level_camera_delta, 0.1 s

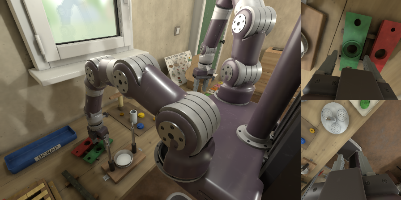R 283 393 741, 0 100 -1, 98 0 19, 42. L -258 625 546, 0 100 0, -89 0 46, 74. Base. Camera 666, 1 53 85, 100 -1 0

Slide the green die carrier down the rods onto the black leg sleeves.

R500500500 L500513500500500500500 B500500500
